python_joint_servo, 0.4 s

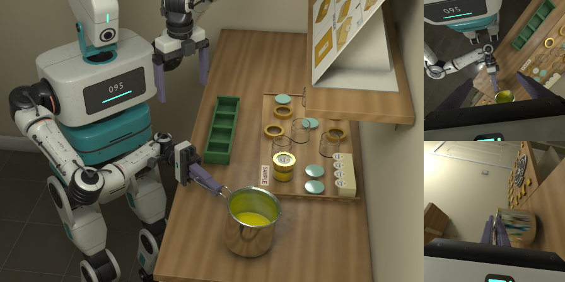R joints 68 -1 -102 102 -22 -105 6, 526 82 170, 100 3 -2, -2 -1 -100, 7. L joints 154 20 -114 83 -33 102 -124, 362 96 416, 0 0 -100, 0 100 0, 128. Torso joints 371. Base. Camera 1497 -656 1290, -63 47 -61, 61 80 -1
right.servo_j([1.184, -0.015, -1.778, 1.785, -0.377, -1.827, 0.097])
right.gripper.move(0.007)
left.servo_j([2.684, 0.349, -1.988, 1.450, -0.569, 1.776, -2.164])
left.gripper.move(0.128)
torso.move(0.371)
base.move(0.000, 0.000, 0.000)

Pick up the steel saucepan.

right.servo_j([1.222, -0.017, -1.756, 1.807, -0.440, -1.846, 0.096])
right.gripper.move(0.000)
left.servo_j([2.686, 0.350, -1.988, 1.455, -0.569, 1.774, -2.161])
